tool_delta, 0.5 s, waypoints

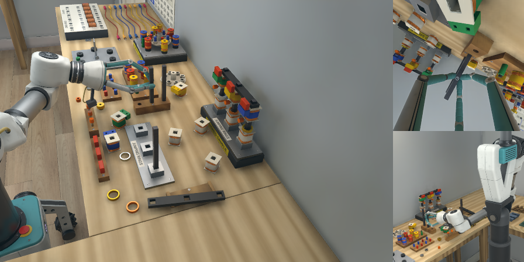R -103 530 832, 89 30 34, -35 -1 94, 8, tips 0 -13 199, 6 7 198, -7 7 198. Base. Camera 630, 5 65 76, 100 -8 0

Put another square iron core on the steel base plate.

R473497491500500500492t500510496i493493496m507494496
